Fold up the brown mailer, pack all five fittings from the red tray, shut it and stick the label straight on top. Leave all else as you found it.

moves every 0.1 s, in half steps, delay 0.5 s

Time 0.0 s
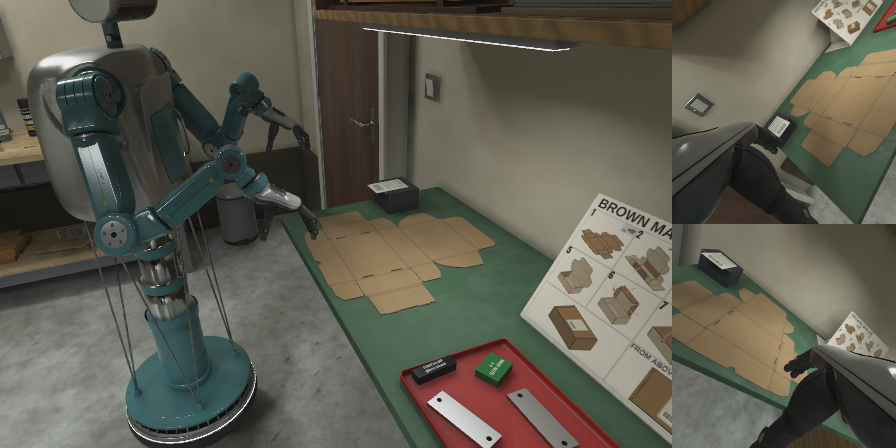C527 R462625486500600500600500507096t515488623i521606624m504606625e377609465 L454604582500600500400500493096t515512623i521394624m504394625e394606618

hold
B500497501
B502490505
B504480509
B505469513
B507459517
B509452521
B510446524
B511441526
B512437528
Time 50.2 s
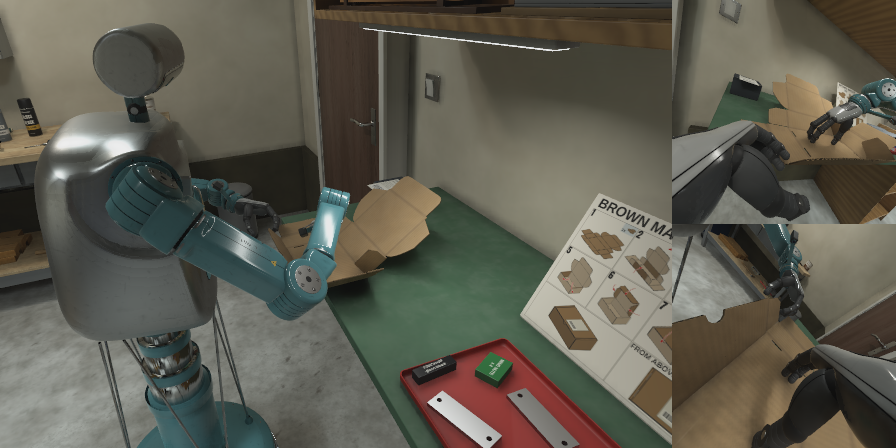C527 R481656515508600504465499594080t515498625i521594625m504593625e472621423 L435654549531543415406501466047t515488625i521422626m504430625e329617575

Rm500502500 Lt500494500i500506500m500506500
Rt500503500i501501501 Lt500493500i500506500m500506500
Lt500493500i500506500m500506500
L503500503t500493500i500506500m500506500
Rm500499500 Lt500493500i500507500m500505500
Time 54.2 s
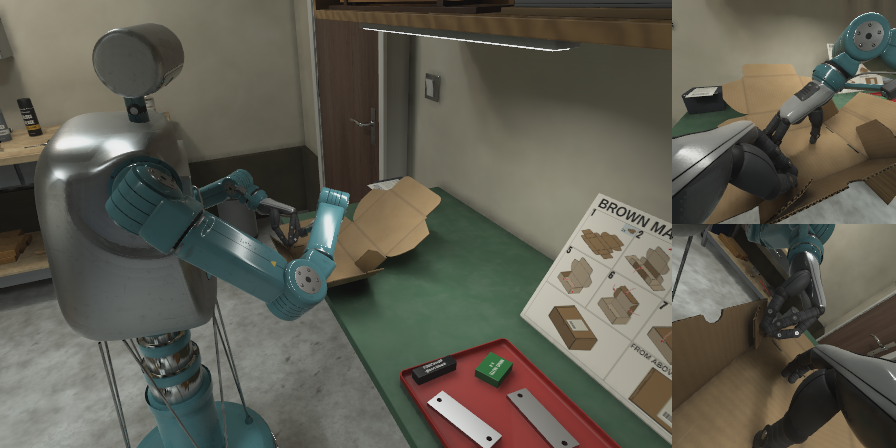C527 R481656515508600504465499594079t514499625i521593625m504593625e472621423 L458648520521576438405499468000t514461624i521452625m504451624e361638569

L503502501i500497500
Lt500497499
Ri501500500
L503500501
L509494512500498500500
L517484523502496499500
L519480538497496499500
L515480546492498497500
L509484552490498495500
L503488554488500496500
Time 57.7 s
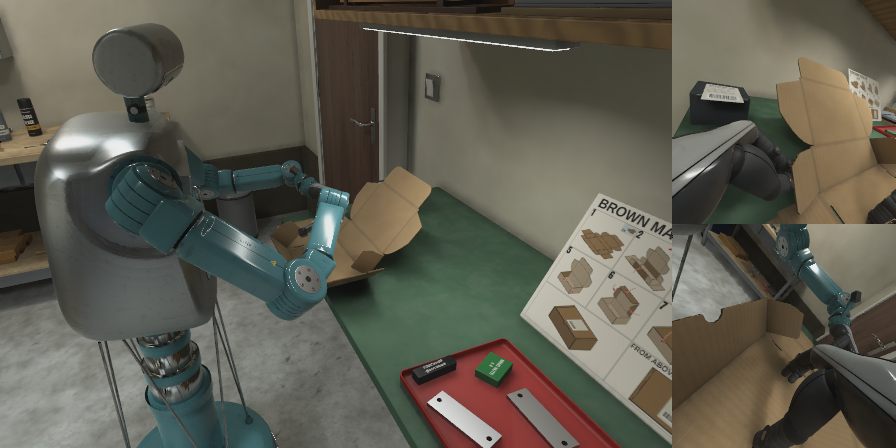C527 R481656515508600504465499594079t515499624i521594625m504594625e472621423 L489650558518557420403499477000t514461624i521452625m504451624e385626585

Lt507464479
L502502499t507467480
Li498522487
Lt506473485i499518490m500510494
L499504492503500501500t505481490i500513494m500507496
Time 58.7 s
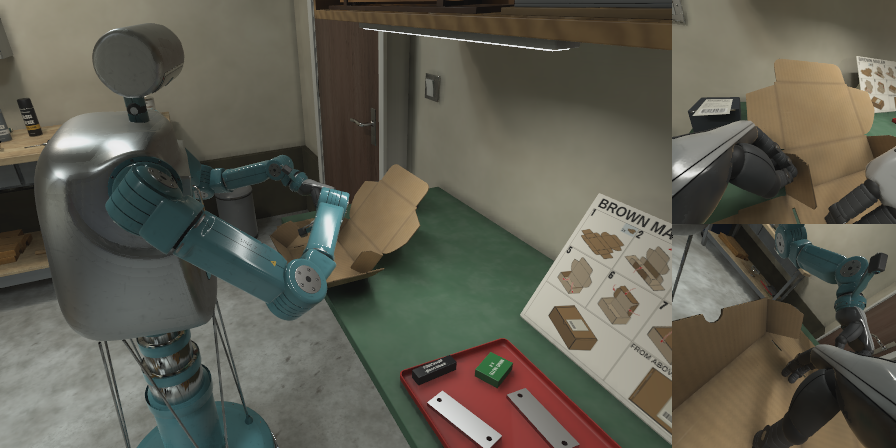C527 R481656515508600504465499594079t515499624i521594625m504594625e472621423 L486644544525570433406500465000t511454621i519452624m502451624e383627585

L525516482i500499500
L521516488t501496499i500502499m500502499
L515512494t503481492i498513494m501507496
L507508497t505469483i497521488m502511493
L504504499t504474487i496516491m501509495
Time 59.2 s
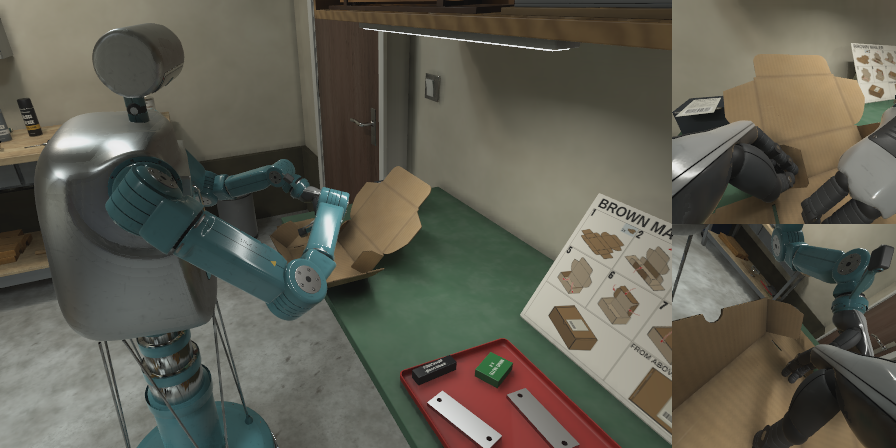C527 R481656515508600504465499594079t515499624i521594625m504594625e472621423 L488647535523576439406500465000t513458621i523450626m503449626e387631580

Lt502486493i498507496m501506497
Lt502495497i501504499m502504498
Lt501502500i501498502m502501500
Lt498512504i500492504m501498501
Lt498511503
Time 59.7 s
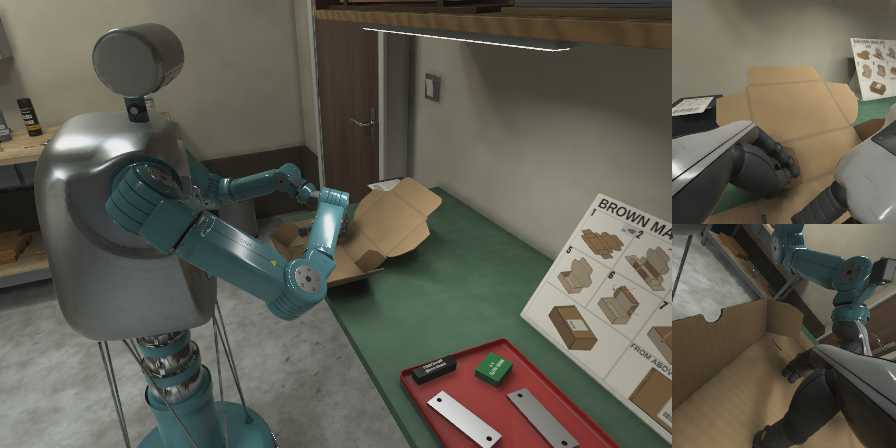C527 R481656515508600504465499594079t515499624i521594625m504594625e472621423 L492650532522576440406500465000t513450619i521456623m502451624e391632576

L501500502t498510503
L497490510t497509502i501497501
L494480517t497509502i502496501
L484474525495500498500
L473472531490500497500t497509502
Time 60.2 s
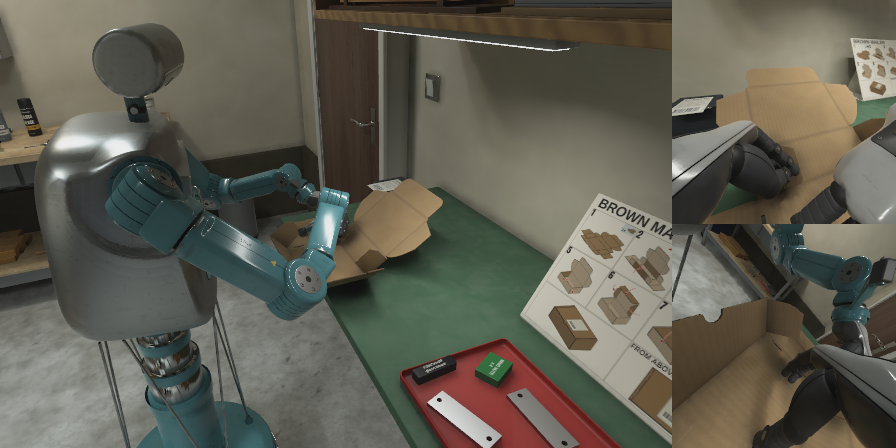C527 R481656515508600504465499594079t515499624i521594625m504594625e472621423 L492650532522576440406500465000t514450618i524452625m504451625e391632576

L469476537488500496500t496509502i502494502
L471480543486500497500
L469484544475500497500
L465482543464498495500
L459476545452496492500i499501500
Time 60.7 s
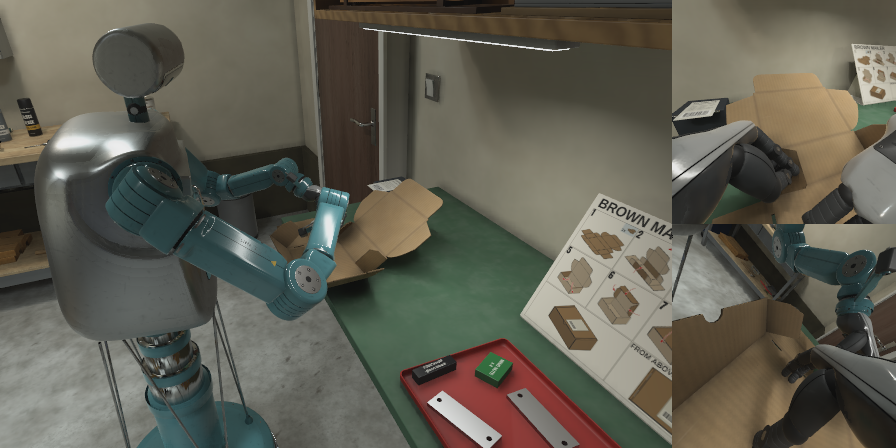C527 R481656515508600504465499594079t515499624i521594625m504594625e472621423 L489646536523575438406500465000t514452617i524453625m504451624e389630579

L456472547446494493500t498512502i499499500m500499500
L458474546448494494500t499509502i498500500
L462478542455494494500t500507502
L470482533462496495500t502502502i498501500
L477486524471498496500
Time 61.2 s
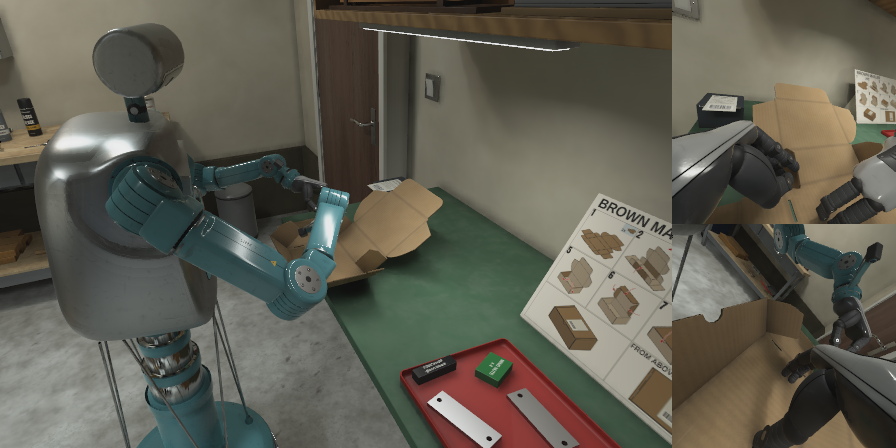C527 R481656515508600504465499594079t515499624i521594625m504594625e472621423 L479638547528554421407496464000t511460619i526447626m504450625e372625588

L488492513482500498500t502499501i499501499
Lt502494499i499507498m500503499
Lt504479493i497516493m501508496
L502502499500500500500t506467485i497523487m501512493
Lt505471485i497520488m501510494
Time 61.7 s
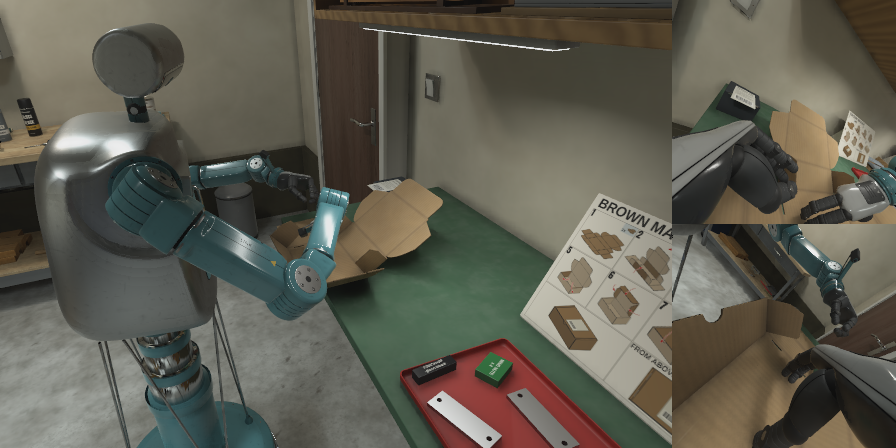C527 R481656515508600504465499594080t515499624i521594625m504594625e472621423 L470631556534520408408487463006t511469622i523448626m504449625e359624587

Lt504482491i499510494m499503497
Lt501511505i502481505m498479504
Lt501560500i504449503m499446501
Lt502575490i503422488m497418484
Lt500559484i502434480m500440481
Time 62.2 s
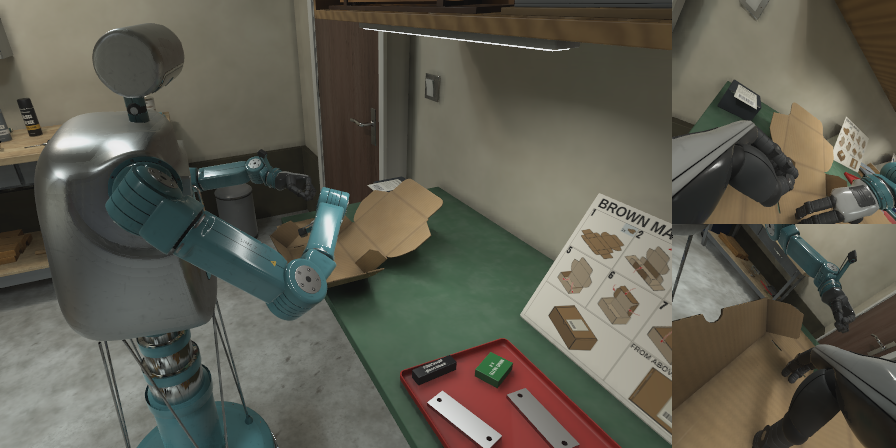C527 R481656515508600504465499594080t515499624i521594625m504594625e472621423 L469630557534517408408486464000t512458620i520456623m506452624e358625586

L503500501t500529484i500462481
Lt501512490i500488491
Lt502505495i499497497m501498498
hold
hold
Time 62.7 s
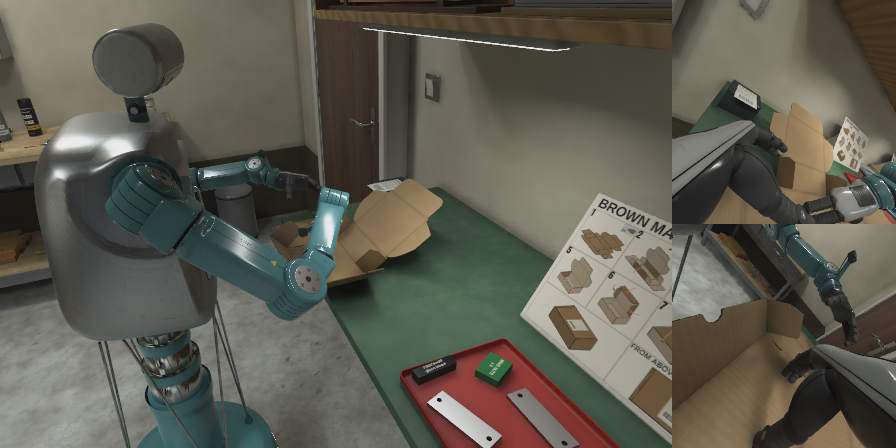C527 R481656515508600504465499594080t515499624i521594625m504594625e472621423 L469630557534517408408486464096t513519620i522391622m502385620e358625586

L520504484496500501500t500497503i500505503m500502501
L540508465492500501500t501495503i500508504m500504501
L558510450485500501500t501498502i500504502m500503503
L567512440484500502500t500498501i500503502m500502501
L563516435485500501500t500492505i499507503m500503501
L553520437490500502500t500500501i500499499m500501501
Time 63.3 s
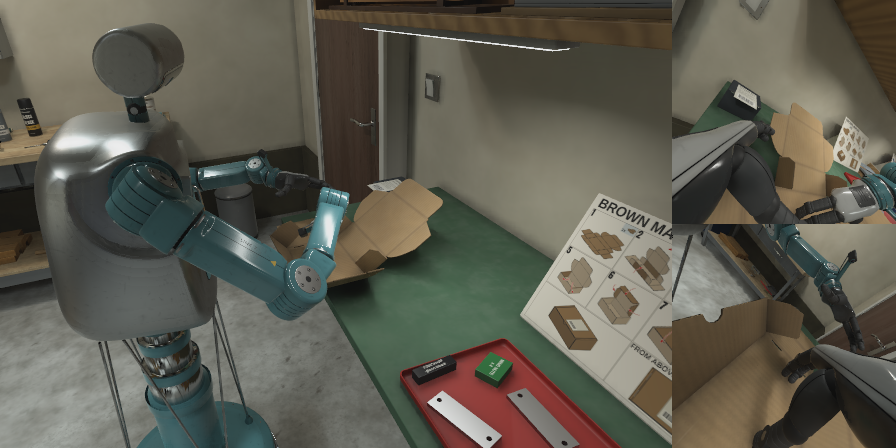C527 R481656515508600504465499594080t515499624i521594625m504594625e472621423 L469630557534517408408486464096t515537606i521369608m504369609e360625586

L537522445t500501500
L520522458498498501500
L498520473
L481516484
L475506490501500497500
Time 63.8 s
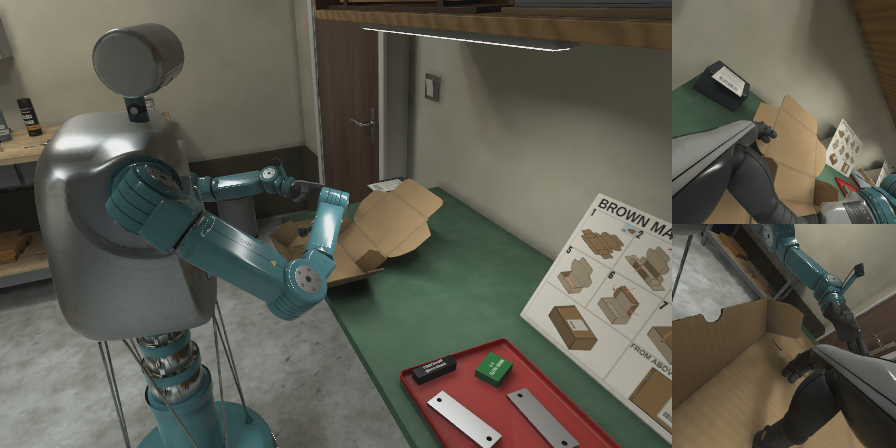C527 R481656515508600504465499594080t515499624i521594625m504594625e472621423 L483632544533507406408482466096t515532610i521378613m504374611e372632580

L476498492502500495500
L476496492502500493500
L475496490502500495500
L474498488502500495500
L475500490
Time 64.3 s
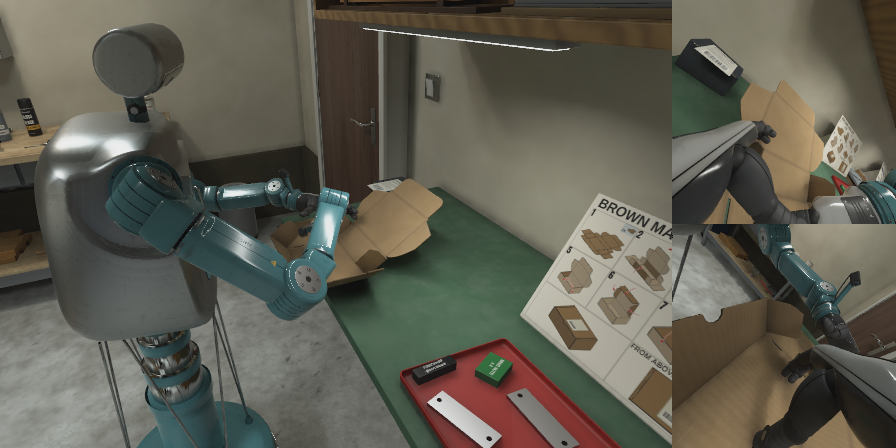C527 R481656515508600504465499594080t515499624i521594625m504594625e472621423 L485637533534505406408480466096t515532610i521374610m504373612e374636575

L477500490
L476502488500502500500
L476504488m498501500
L475506490
L475508490m497501500
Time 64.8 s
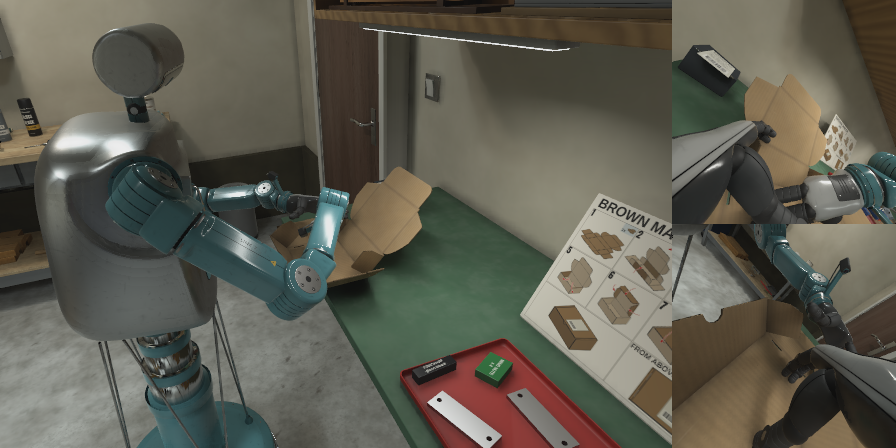C527 R481656515508600504465499594080t515499624i521594625m504594625e472621423 L478636531534505406407486465096t515532610i521374610m505373612e367636574

L477514490499500498500
L485524493506500483500e479524450
L492532497511500468500m496501501
L497526499509500473500
L500518500504500488500m496500501
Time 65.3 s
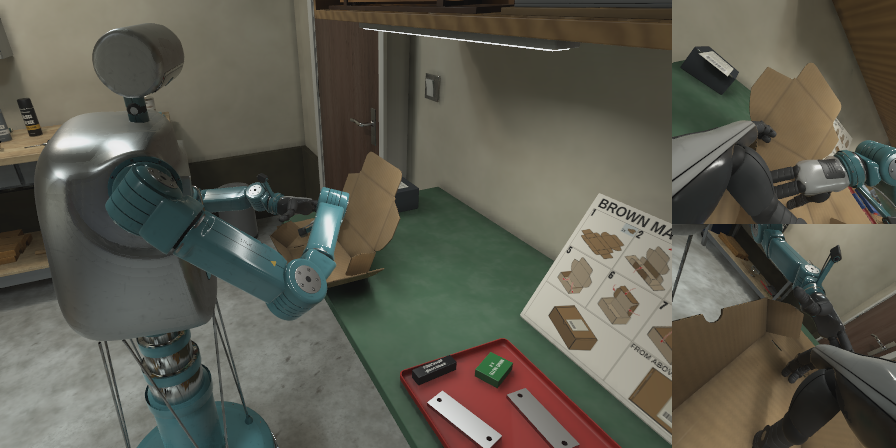C527 R481656515508600504465499594080t515499624i521594625m504594625e472621423 L472636528534506406407488466096t515532610i521374610m506373611e362635574

Lt493500500
Lt487500499
Lt485500499m499501500
Lt484500499
L503516501t489494504i500504504m501507505
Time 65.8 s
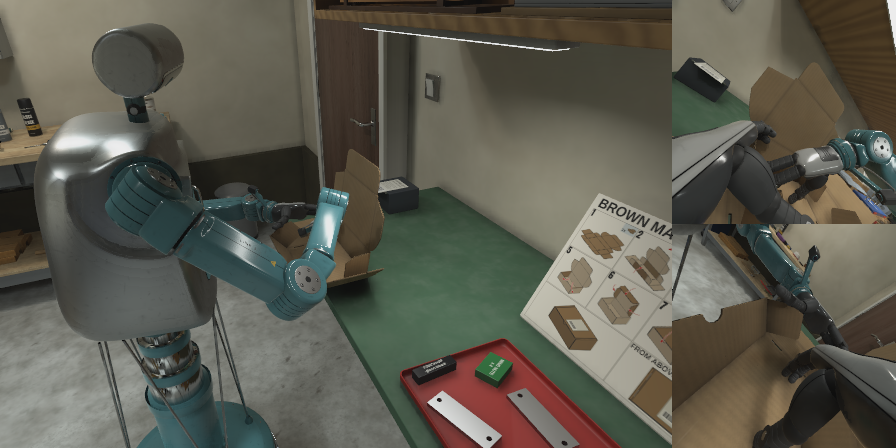C527 R481656515509600504465499594079t515499624i521594625m504594625e472621423 L468639527535506407406505465096t524533610i521374610m503374612e357640563

L504516505t491490508i500510508m501512509
L505514509497500499500t491488508i500512509m501513509
L505512509i500513508m500513508
L505512509497500499500t489495503i500513507m499513506
L505512507t489497502i500512506m499513504
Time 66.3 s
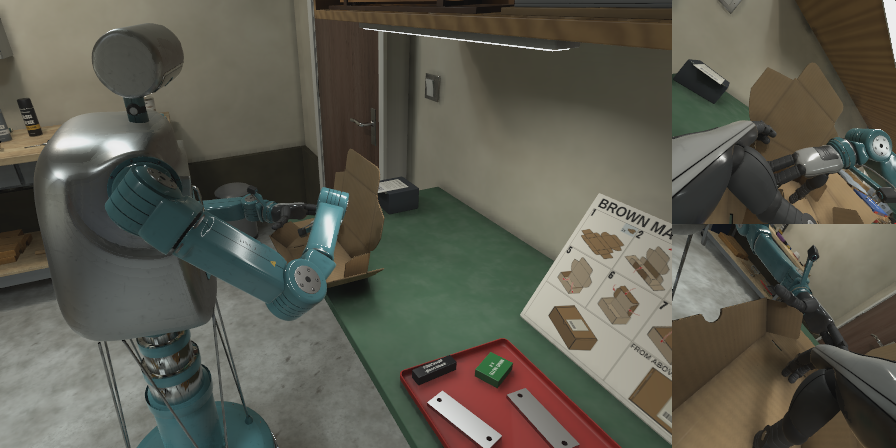C527 R481656515509600504465499594079t515499624i521594625m504594625e472621423 L468639527535506407406505465096t524533610i521374610m503373612e357640563

L504512505t490497502i500512503m499513502
L506512504497500499500t491493503i500510501m499510500
L506510504498500501500t492489504i500509500m499512500
L507510506t492488503i500511500m498513500
L506510504t493490502i500513500m498513501
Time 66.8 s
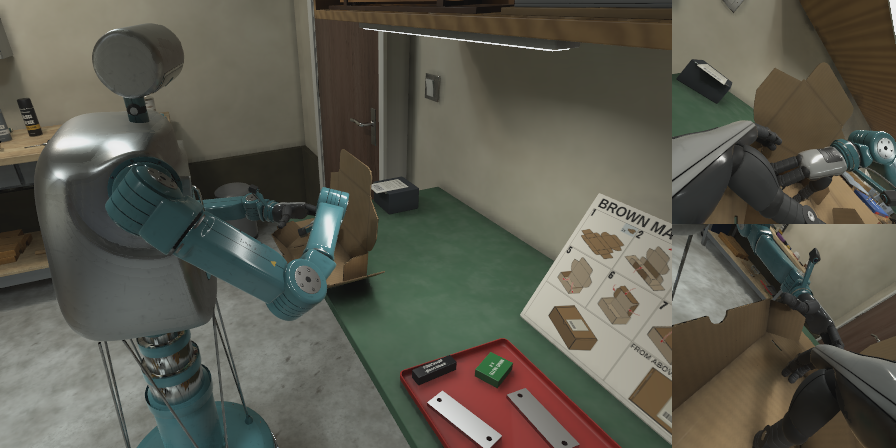C527 R481656515509600504465499594080t515499624i521594625m504594625e472621423 L469640529535506407406504465096t525520619i521392623m505391624e358639564

L508512503t494492501i500512500m498512501
L507512502498500501500t494490500i500505500m499505500
L506512500t494489500i500504500m499505500
L506514500t495490499m499505500
L508514499t495490499
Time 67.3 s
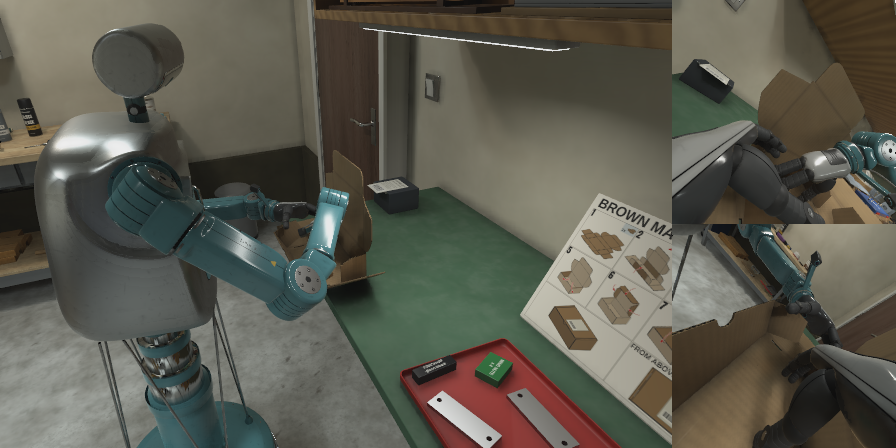C527 R481656515509600504465499594080t515499624i521594625m504594625e472621423 L469640530535506406406503465086t521509624i521408625m506407625e359639565

L508516499499500498500t496489499i500509499m498505499
L506516500t497474496i499518497m498510498
L506518500499500498500t498468492i499521495m498512497
L507518502t498479495i500510498m498507499
R500514496 L507518502498500501500t498498500i500497501m498501500
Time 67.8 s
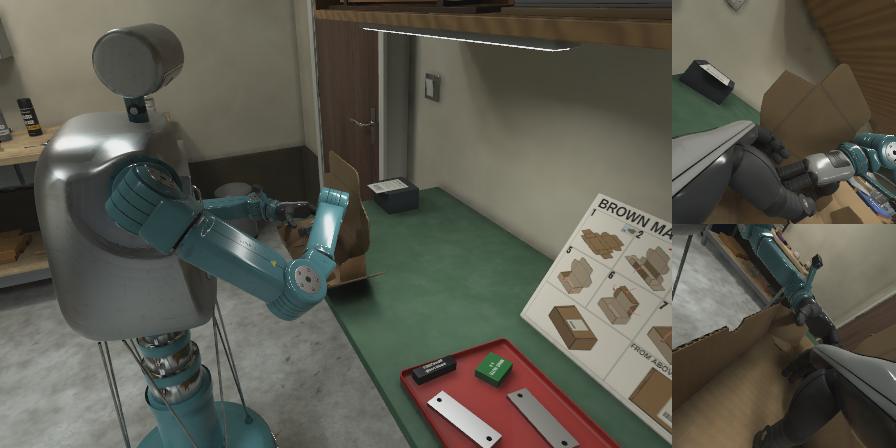C527 R481656515509600504465499594080t515499624i521594625m504594625e472621423 L471641531535506407406504465057t520491625i521421625m506419625e360640564

R500496496 L506520500499500498500t498513504i500488503m498497501
R501486497 L506520500t498516504i500488502m498496501
R502484499t500499500 Lt496516503i501491501m498495501
Rm500501500 Lt495514502i501494501m498495501
Lt495512502i500496501
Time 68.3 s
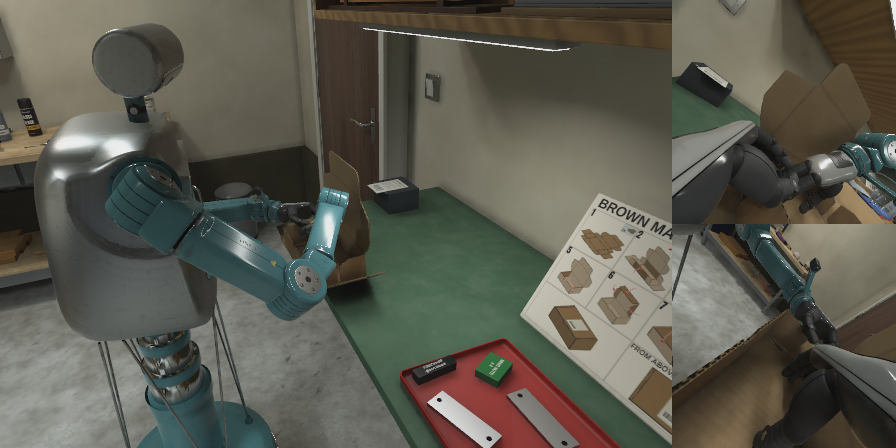C527 R481656515509600504465499594080t515499624i521594625m504594625e472621423 L472641531536506407407507465010t518460619i520441621m506428623e361641562

Lt494511502i500497501m497496501
Lt494509501
Lt493508500i500498500
Lm497497500
R503502503 Lt493507500
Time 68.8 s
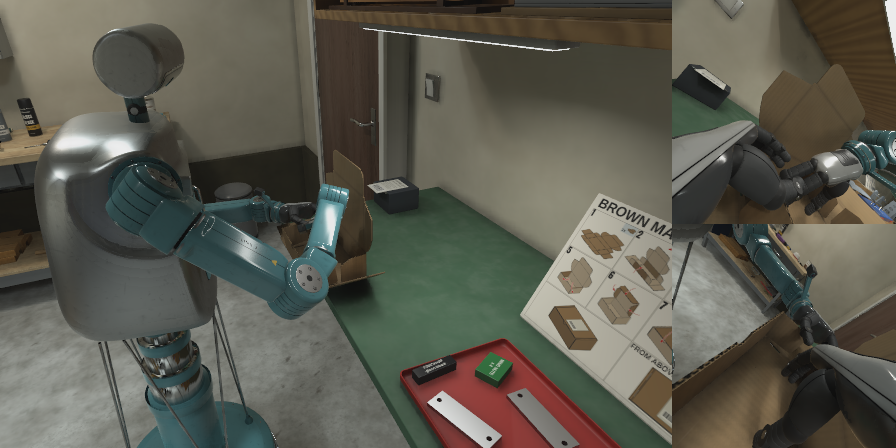C527 R481654514508600503465500594080t515499624i521594625m504594625e473620423 L473641532536506407407510465032t521473623i521425625m507425625e363642561

hold
Lt493507500
hold
hold
hold
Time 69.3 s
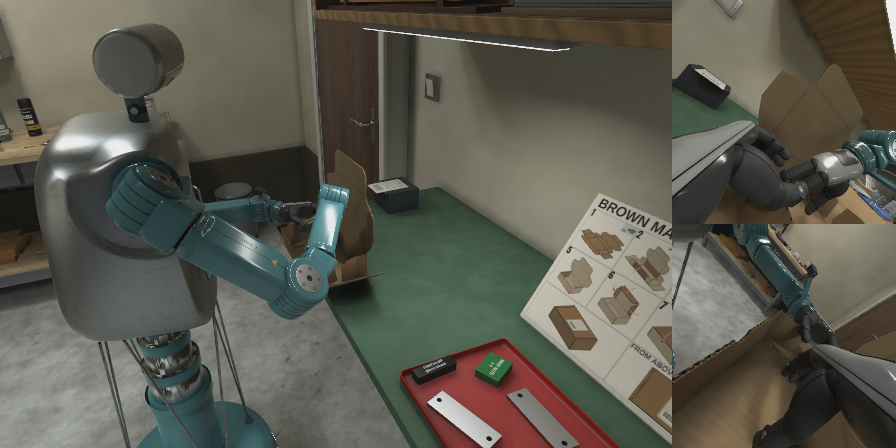C527 R481654514508600503465500594080t515499624i521594625m504595625e473620423 L473641532536506407407510465039t522477624i521422625m507424625e363641561

hold
hold
hold
hold
hold
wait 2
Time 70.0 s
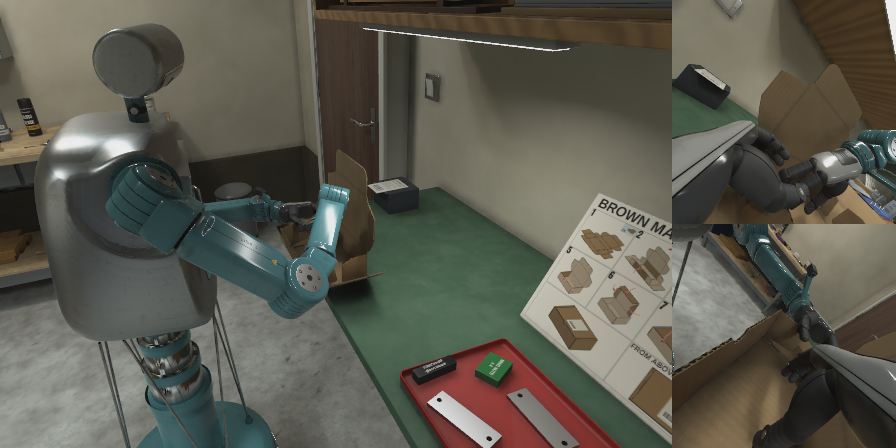C527 R481654514508600503465500594080t515499624i521594625m504595625e473620423 L473641532536506407407510465042t521479624i521422625m507423625e363641561

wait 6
L505522502t495491499i500514499m497510500
L508522503t497477495i499522496m497515498
L508520503t499465488i499528492m497517496
Lt501472489
Lt499492497i500511497m498509498
Lt499505502i500505500m498504500
Rm499500500 Lt498512504i500501501m498501501
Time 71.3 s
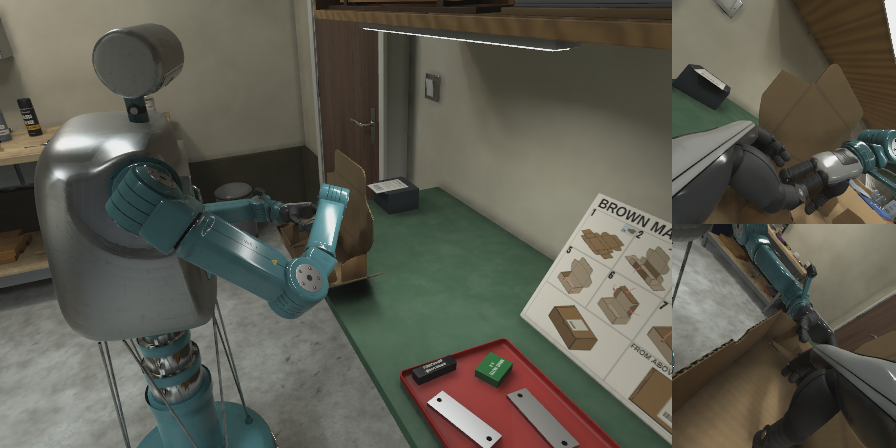C527 R481654514508600503465500594080t515499624i521594625m504595625e473620423 L474642532536506407407511465024t518471623i521434624m507432625e363642561

Lt498515504i500496502m498499501
L499520498498500505500t498515504i500494502m498498501
hold
Lt496511502i500496501m498498501
hold
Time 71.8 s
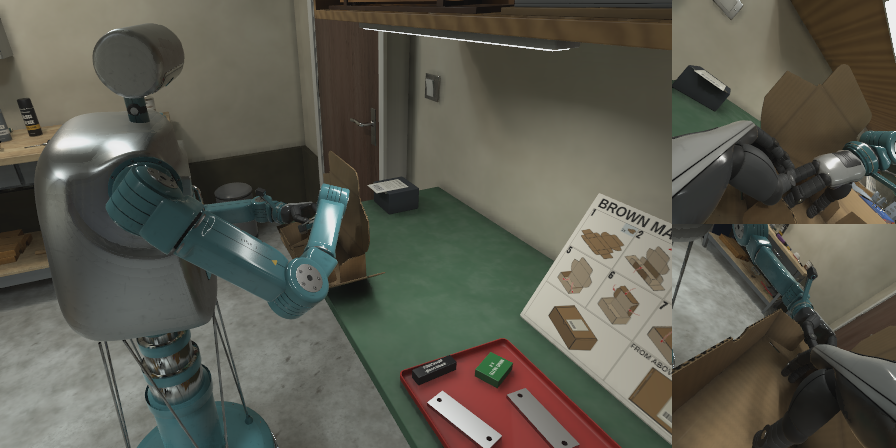C527 R481654514508600503465500594080t515499624i521594625m504594625e473620423 L475641532536506407407511465002t518459620i520447622m506438624e364642560

Lt495507501i501492501m498493501
R500500500 Li501491501
R503476497 Lt495507501m498493500
R505446490
R501418480
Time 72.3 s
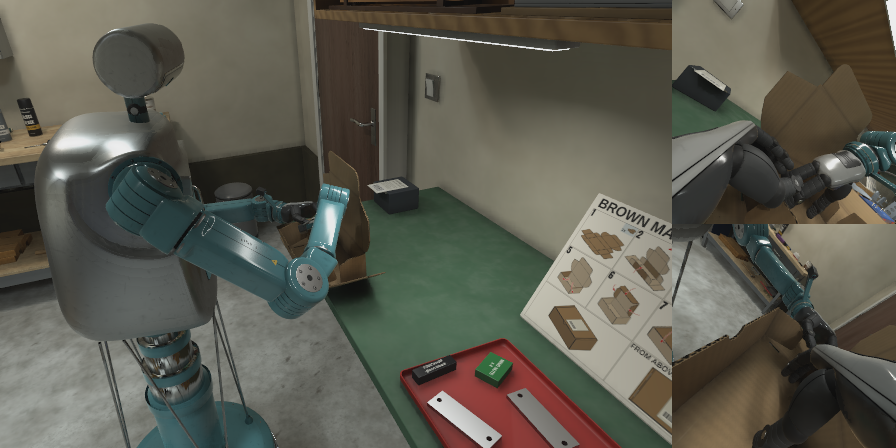C527 R481654514508600503465500594080t515499624i521594625m504594625e473620423 L475641532536506407407510465015t520469623i520440624m506437625e364642561

R492404467500500500500 Li500499500
R466422444501500497500 Lm498497501
R437454423502500495500
R415478410502500495500
R411490407502500495500
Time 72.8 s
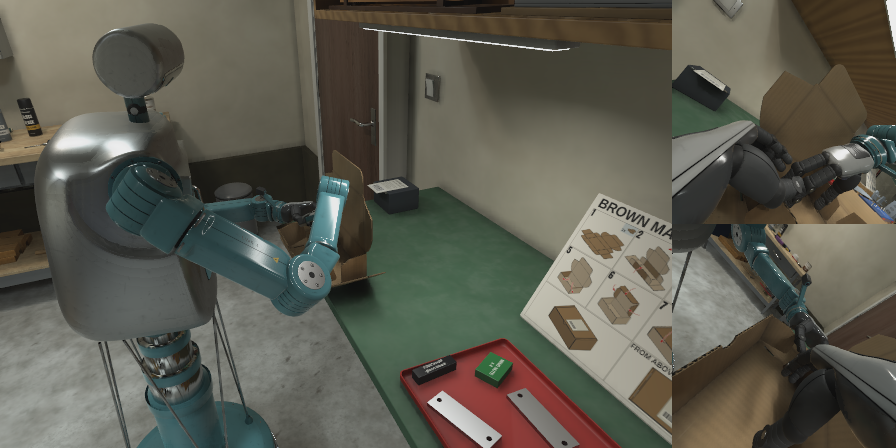C527 R481646513508600503465500594080t515499624i522594625m504594625e474618423 L475641532536506407407511465023t521469623i521431625m506433624e364642561

R429524424500500496500
R450564448
R478578476
R503566497
R518540508
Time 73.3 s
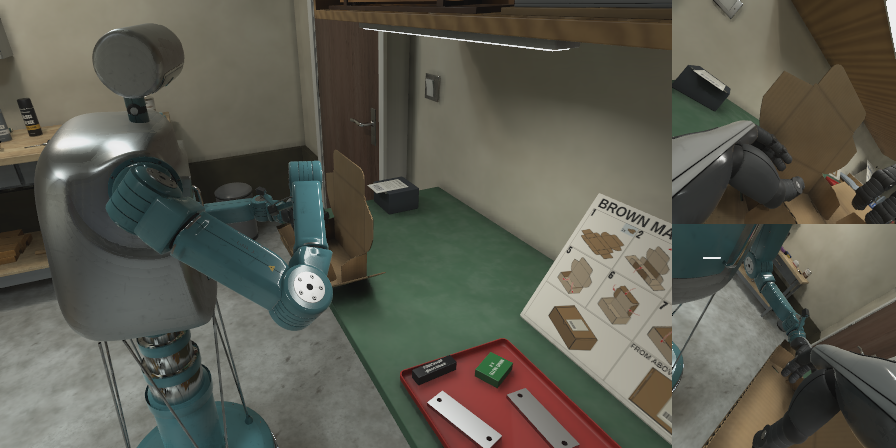C527 R465631493513599506465499594080t515499624i522594625m504594625e474615405 L475641532536506407407511465024t521470623i521430625m506432625e364642561

R523518509
R523504509 L499524498500500500500
R522500507 L499524498505500496500
R517500506 L499526496510500492500
R512502504 L497526497512498491500
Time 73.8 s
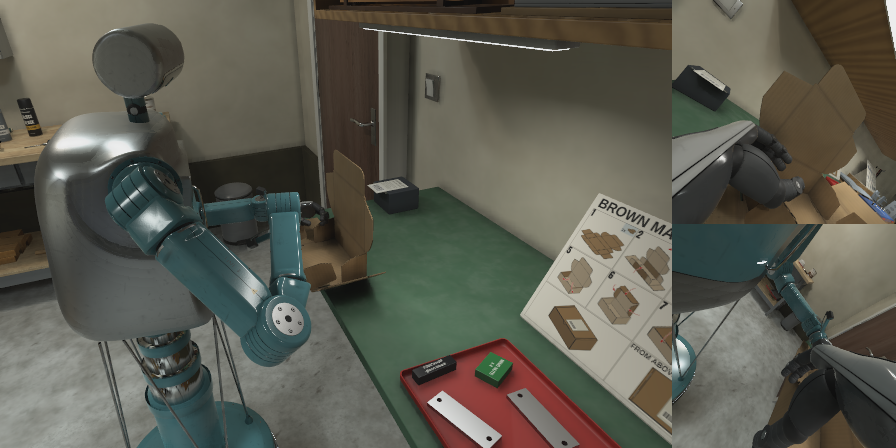C527 R460645486514599506465499594080t515499624i522594625m504594625e466620394 L475641532536506407407511465024t521470623i521430625m506432625e364642561

L497526497511500489500
L496526495511500489500
L495526493506500493500
R499500503
R489488498
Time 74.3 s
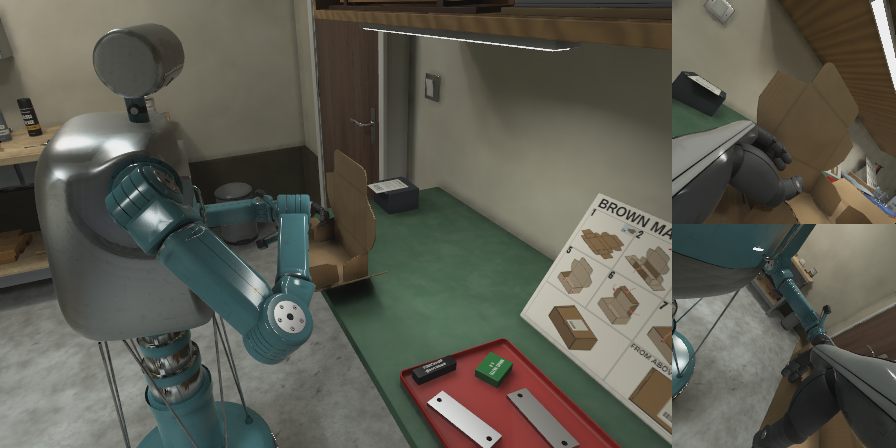C527 R464646488514599506465499594080t515499624i522594625m505594625e467620395 L475642532536511407408520466023t521468623i521430625m507430625e364642559

R476472492
R477454491
R490442495
R497454499500500500500
hold
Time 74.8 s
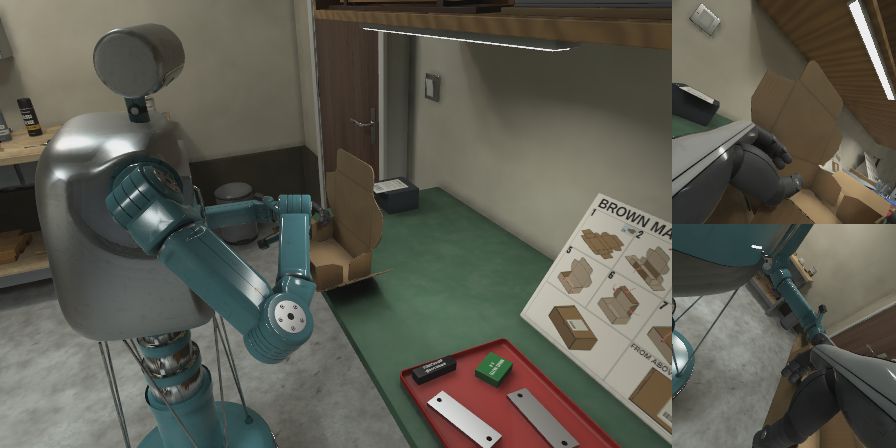C527 R464645488514599506465500594080t515499624i522594625m504594625e467620396 L475643533536515408409527468022t522466623i521430625m506428625e365643558

hold
hold
R510472492503498501500t500504500i500494500m500495500
R521444481508498505500t500510500i500493500
R547434465520496514500t500505500i500493500m500495500
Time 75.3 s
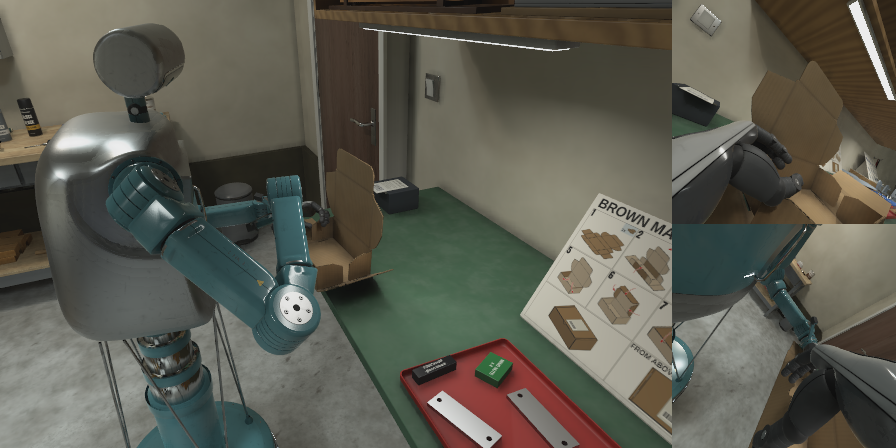C527 R461635486514599506465499594080t515499624i522594625m504594625e470617397 L474643533536515408409527468022t522466623i521430625m506428625e365643558

R574438453533492524500t500504500i500495500m500495500
R598448442546490530500t500503500m500495500e459486419
R611458438553492533500t500510500i499493500m500497500e456506446
R617464436557492536500t500501500i500500501m500498500e470520483
R617472436556490534500t500499500i500501500
